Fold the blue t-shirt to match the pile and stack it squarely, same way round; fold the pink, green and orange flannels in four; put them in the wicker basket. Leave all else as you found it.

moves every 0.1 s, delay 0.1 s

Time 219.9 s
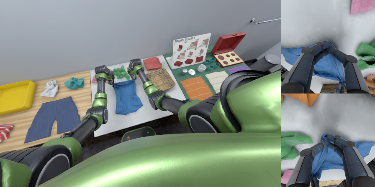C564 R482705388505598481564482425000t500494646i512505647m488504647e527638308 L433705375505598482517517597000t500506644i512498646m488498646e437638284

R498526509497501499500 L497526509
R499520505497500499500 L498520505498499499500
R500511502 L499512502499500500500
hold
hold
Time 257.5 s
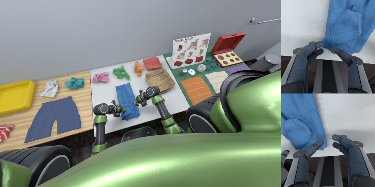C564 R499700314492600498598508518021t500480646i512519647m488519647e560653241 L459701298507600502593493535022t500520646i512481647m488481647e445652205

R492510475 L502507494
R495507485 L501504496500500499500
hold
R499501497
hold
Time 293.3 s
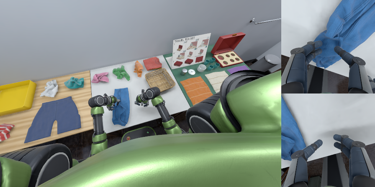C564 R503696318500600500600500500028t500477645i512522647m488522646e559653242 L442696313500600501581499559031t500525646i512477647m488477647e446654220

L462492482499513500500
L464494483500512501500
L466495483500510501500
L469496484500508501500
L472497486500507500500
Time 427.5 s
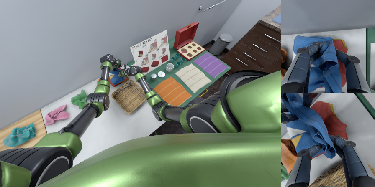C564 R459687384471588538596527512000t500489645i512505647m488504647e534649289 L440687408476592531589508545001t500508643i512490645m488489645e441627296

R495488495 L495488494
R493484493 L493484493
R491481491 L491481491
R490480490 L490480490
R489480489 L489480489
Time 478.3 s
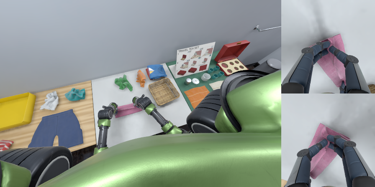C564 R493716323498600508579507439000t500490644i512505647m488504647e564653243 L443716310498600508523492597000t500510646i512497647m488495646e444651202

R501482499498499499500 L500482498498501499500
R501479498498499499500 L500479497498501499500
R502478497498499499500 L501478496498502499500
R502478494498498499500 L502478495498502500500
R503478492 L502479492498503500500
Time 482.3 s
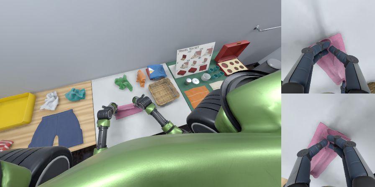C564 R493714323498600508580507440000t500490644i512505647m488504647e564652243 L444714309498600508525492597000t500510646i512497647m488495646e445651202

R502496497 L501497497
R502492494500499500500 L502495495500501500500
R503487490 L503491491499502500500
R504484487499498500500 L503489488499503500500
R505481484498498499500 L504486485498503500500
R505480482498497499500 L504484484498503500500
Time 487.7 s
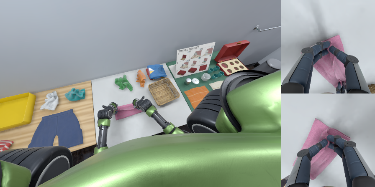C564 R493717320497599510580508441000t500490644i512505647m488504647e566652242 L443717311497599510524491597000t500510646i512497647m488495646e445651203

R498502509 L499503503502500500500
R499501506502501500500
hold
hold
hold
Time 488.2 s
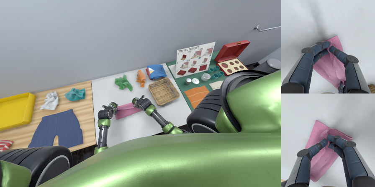C564 R492717323497599512580510440000t500490644i512505647m488504647e565652243 L443718312497599511525490596000t500510646i512497647m488495646e445651203

R500500502t500526485i500478488 L500500501t500472483i500522487
R499501505t500518491i500487492m500486492 L500501502501500501500t500480489i500513492m500513493
R498501507t500501498i500503498m500504498 L500501503t500498497i500495498m500496498
R498501508501500500500t500488501i500515500m500516500 L500501504t500512500i500483500m500485500
R498500508t500485502i500516500m500517500 L500500505501500500500t500514501i500482500m500483501
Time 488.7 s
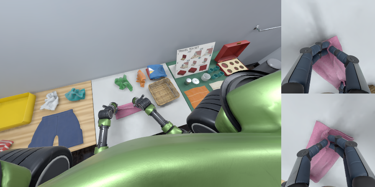C564 R492718325497599512580510440005t500488644i512510646m488510646e564653244 L443718313496599512525489596004t500512644i512491646m488490645e445651204

R498500508501500501500t500486502m500516500 L500500505501500500500t500514501i500484500m500486501
R497500507t500495500i500506500m500507500 L500500505t500506500i500493500m500494500
R497500507t500499500m500502500 L500500505t500501500i500499500m500499500
R497500507t500501500m500499500 L500500506
R497500507 L500501506
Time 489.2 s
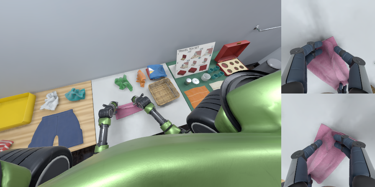C564 R490718328496599513580511440029t500476645i512522646m488523646e562653245 L442718315496599513525488596029t500524645i512478646m488478646e445652206

R497500507 L500500507
R497500507 L500500507
R497500507 L499499508
R498500507 L499500508
R497499509 L498500509
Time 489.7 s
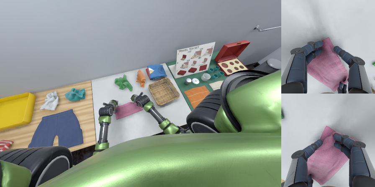C564 R489718331496599513580511440028t500477646i512522646m488522646e560654248 L442718319496599513525488596028t500523646i512478646m488478646e444653209

R497499511 L498500511
R496499513 L497499514
R496500513 L496499515
R496497515501499500500 L495497516500501500500
R496495515501497499500 L495494516500503501500
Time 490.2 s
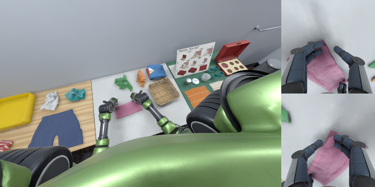C564 R488718337496599513580511441028t500477646i512522646m488522646e556655251 L441718324497599513525488596028t500523646i512478646m488478646e444654215

R497492511500495499500 L497491511500505501500
R498489506499495499500 L498489506500506501500
R500486502499494499500 L499487501499507500500
R501484500499494499500 L499485500498508500500
R501483500499494499500 L500483499498508500500
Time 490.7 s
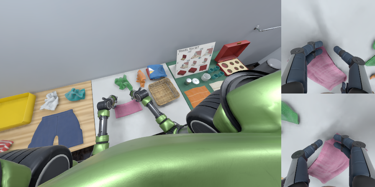C564 R487714340497599512584509447028t500477646i512522646m488522646e554655254 L440714327497599512533489594028t500523646i512478646m488478646e445654218

R501483500499495499500 L499483499498507501500
R501485500499496499500 L499485499498506501500
R501487500499497499500 L499487499
L500492499499503500500
hold
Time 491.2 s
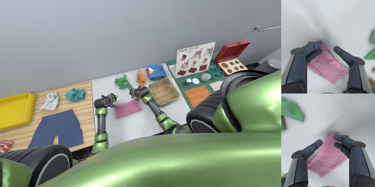C564 R487708340497599511587507452028t500477646i512522646m488522646e553655255 L439708327497599510541492591028t500523646i512478646m488478646e445655220

hold
hold
R496497496499498500500 L494496499500502500500
R490495493499495499500 L487493499500506501500
R482492488498491497500 L477489499500510501500
R477491485498489496500 L470486498500514501500
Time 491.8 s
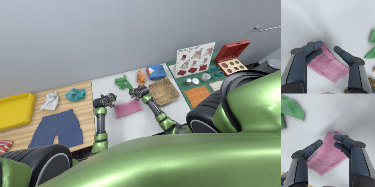C564 R485707339498600509589506454028t500477646i512522646m488522646e552655256 L437707327497599510545492589028t500523646i512478646m488478646e445655221

R472491482498487496500 L465484498500516501500
R469492480498486496500 L462483498500518502500
R468494478497485495500 L462484497499519502500
R467495478497485495500 L463485498499519503500
R467497477497484495500 L464487497499518502500
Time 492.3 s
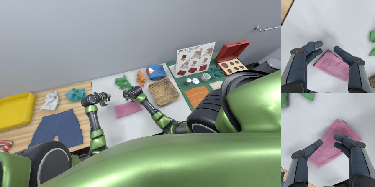C564 R473704331503600506596499473028t500477646i512522646m488522646e548655262 L422700327497599510565494576028t500523646i512478646m488478646e444655229

R466498476497484496500 L466489498500516502500
R463500474497483497500 L467491498500514502500
R461503471497483498500 L468492497500512502500
R459506470498483498500 L468492497500511502500
R459508469498483498500 L469492497501511502500
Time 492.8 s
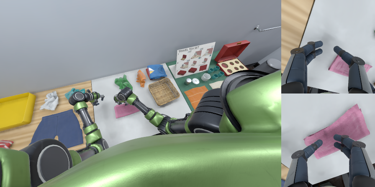C564 R458704321508600504600493496028t500477646i512522646m488522646e539654267 L408696326497599511580496560028t500523646i512478646m488478646e439655237

R462510471498483498500 L471493498501510502500
R466512475498483499500 L473495498501510502500
R475514481498484499500 L476496499501510502500
R484517487498486499500 L480497499501509502500
R493522493498490499500 L484498500500506501500
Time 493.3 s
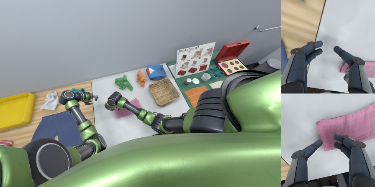C564 R444709311510599504597490521028t500477646i512522646m488522646e530652270 L396694325496599513588497547028t500523646i512478646m488478646e434654243

R498527497 L488499500
R501528499 L491499500
R501525499 L494499500
R501516500 L497499500
hold
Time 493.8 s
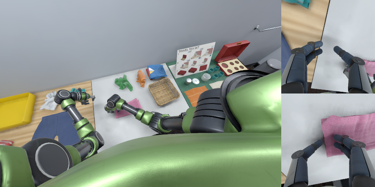C564 R442720309511599503596489527028t500477646i512522646m488522646e528652271 L391694326497599513590497543028t500523646i512478646m488478646e432653245

hold
Ri500499500
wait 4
L502499499
hold
Ri500499501
L502499500
Rm500499501
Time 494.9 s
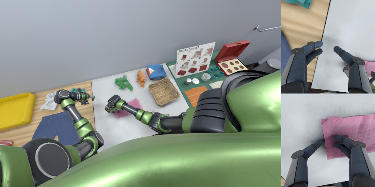C564 R442721310510599503596489527028t500477646i512522647m488522646e528652272 L391694326496599513590497544028t500523646i512478646m488478646e431653245

R501501499i500499500
hold
R502501499t500505500i500494500m500494500
R503501500
R504501500t500505500i500494500m500493500
R504501500t500505500i500494500m500494500
R504502500t500505500i500494500m500494500
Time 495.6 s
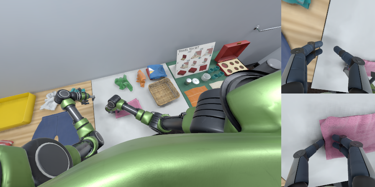C564 R443721310511599503596489527018t500482646i512517647m488517647e529652271 L391694326496599513590497544028t500523646i512478646m488478646e431653245

R504502500t500505500i500494499m500493499
R505502500t500505500i500493499m500493499
R505502500t500506500m500494500
R505502500t500507500i500495500m500499500
R505503500t500502499i500494500
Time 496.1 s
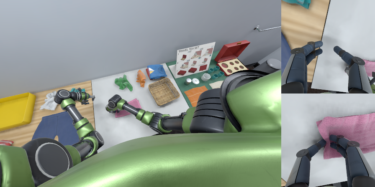C564 R444721310510599503596489527008t500486647i512511647m488511647e529652271 L391694326496599513590497544028t500523646i512478646m488478646e431653245

R505503500
R506503500t500510496i500495498m500495498
Rt500521491i500488494m500488495
R505503500t500530484i500481490m500481491
Rt500532481i500479489m500479490
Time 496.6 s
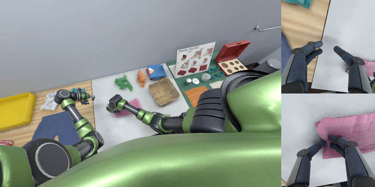C564 R445721311510599503596490527004t500488646i512508646m488509646e530652271 L391694326496599513590497544028t500523646i512478646m488478646e431653245

Rt500530482
Rt500525485
L501499499
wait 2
R503499499
R504496499
R505491500
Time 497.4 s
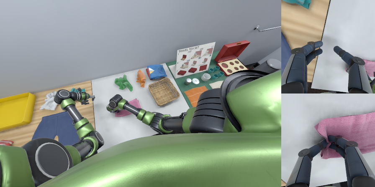C564 R445721311510599503596489527000t500493644i512507646m488508645e531652271 L391694326496599513590497544028t500523646i512478646m488478646e432653245

R506487501500500501500
R507483501500500502500
R509482501499500503500
R510482502499500503500
R510483503499500503500
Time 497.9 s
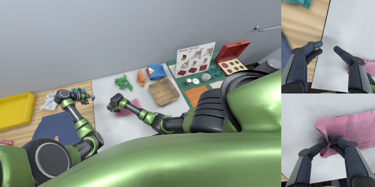C564 R448715311508600502596492527000t500494644i512507646m488508645e534653269 L391694326496599513590497544028t500523646i512478646m488478646e432653245

R508486502
R507490502500500502500
R505493501500500501500
hold
hold
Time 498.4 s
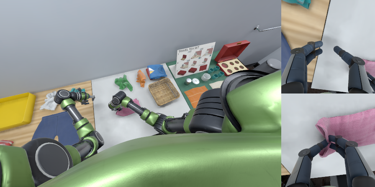C564 R450710312505600502596495527000t500494644i512507646m488508645e537654268 L391694326496599513590497544028t500523646i512478646m488478646e432653245

hold
hold
R503497500
R507493501500500501500
R512488503499500502500
R516485504499500502500
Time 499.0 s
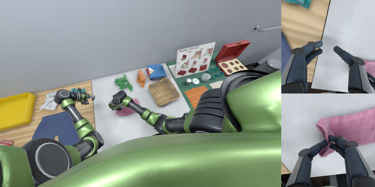C564 R452708312504600501596495527000t500494644i512507646m488508645e538654268 L391694326496599513590497544028t500523646i512478646m488478646e432653245

R519484506499500503500
R522484507
R523487507499500503500
R524489507
R525491508
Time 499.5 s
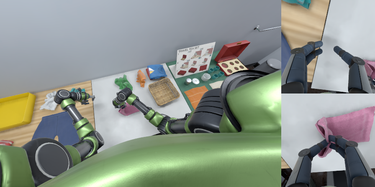C564 R460703315500600500596500527000t500494644i512507646m488508645e543655265 L391694326496599513590497544028t500523646i512478646m488478646e431653245

R527492508500499500500
R527494509
R527497509500498500500
R525501508
R523506508
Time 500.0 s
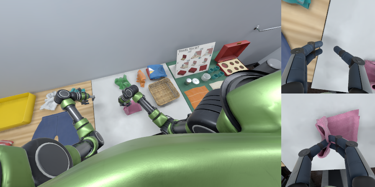C564 R471701319500600500596500529000t500494644i512507646m488507645e547655262 L391694326496599513590497544028t500523646i512478646m488478646e431653245

R522512507500499500500
R521517507
R521519506501499500500
R521520507501499500500
R521520507
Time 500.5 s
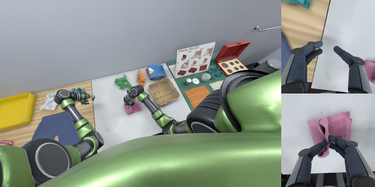C564 R480707322500600500595500530000t500494644i512507646m488507645e550655260 L391694326496599513590497544028t500523646i512478646m488478646e431653245

R520519506
R519517506
R518515505
R515513505
R512510503
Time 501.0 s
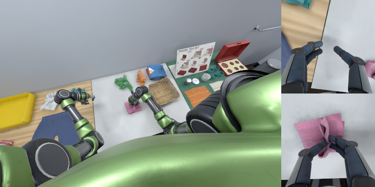C564 R487715325500600500595500531000t500494644i512507646m488507645e551655258 L391694326496599513590498544028t500523646i512478646m488478646e431653245

R507506502
R504503500
hold
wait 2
R503500500
R505500500
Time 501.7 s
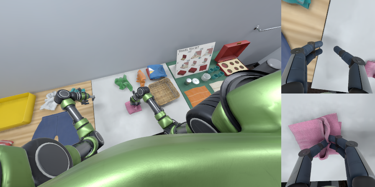C564 R489716326500600500595500531000t500494644i512507646m488507645e551655258 L391694326496599513590498544028t500523646i512478646m488478646e431653245

R508501500500501500500
R509502500500502500500
R511502500
R511502501500502500500
R510501501
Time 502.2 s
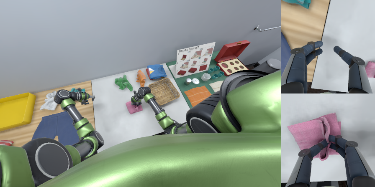C564 R492717326500600500596500529000t500494644i512507646m488507645e552655256 L391694326496599513590498544028t500523646i512478646m488478646e431653245

R508501500500501500500
hold
hold
hold
hold
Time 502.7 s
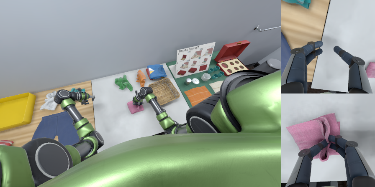C564 R494717326500600500596500528000t500494644i512507646m488507645e552655255 L391694326496599513590498544028t500523646i512478646m488478646e431653245

hold
hold
R501501500
hold
hold
R501500499
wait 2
R503500499t500521487i500484491m500484492
R504500499t500507495i500496497m500496497
R506499499t500490500i500510500m500509501
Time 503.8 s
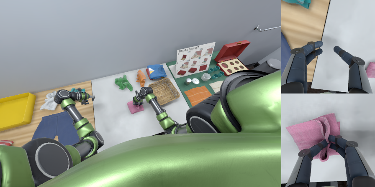C564 R495718326500600500596500528000t500493644i512507645m488508645e552655255 L391694326496599513590498544028t500523646i512478646m488478646e431653245

R506499500t500484502i500515501m500514502
R506499500t500483502i500515502m500515502
R505499500t500486502i500508501m500509501
R505500500t500490501m500503500
R505500500
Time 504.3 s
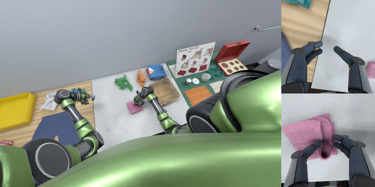C564 R497717326500600500596500528032t500474645i512522646m488523647e553655254 L391694326496599513590498544028t500523646i512478646m488478646e431653245

R506500500
R506500500t500499500
R506500500t500501500
R506500500t500503500
R507499500t500504500
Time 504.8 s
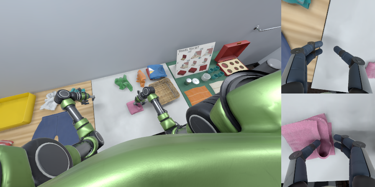C564 R499717327500600500596500528034t500472646i512522646m488522646e553655254 L391694326496599513590498544028t500523646i512478646m488478646e431653245

R509499500t500504500
R511499501t500504500
R513499502t500504500
R514499502
R513497502
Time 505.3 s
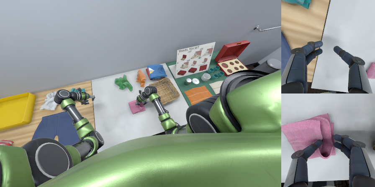C564 R504717327500600500596500528028t500477646i512522646m488522646e553655252 L391694326496599513590498544028t500523646i512478646m488478646e431653245

R511492502
R509487503
R505484502
R502483501t500499500
R498484501
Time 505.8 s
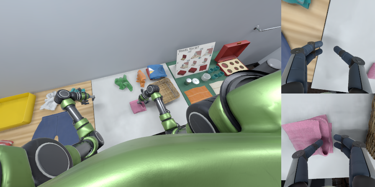C564 R507712328500600500596500528027t500478646i512522646m488522646e553655252 L391694326496599513590498544028t500523646i512478646m488478646e431653245

R496485500
R495488500
R495490500
hold
hold
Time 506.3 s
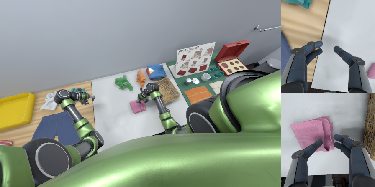C564 R505708329500600500596500528028t500477646i512522646m488522646e552655253 L391694326496599513590498544028t500523646i512478646m488478646e431653245

hold
hold
R496498498500501499500t500498500i500502500m500502500
R492497496501501498500
R485496493501501497500i500501500
R481496491501501496500
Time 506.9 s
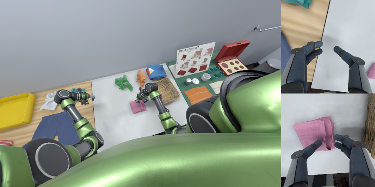C564 R502707328502600501596498527032t500475646i512524647m488524646e553655253 L391694326496599513590498544028t500523646i512478646m488478646e431653245

R477497490501502496500
R475497489502502495500
R475498488502502495500
R474499488502502495500
R473503488501502495500
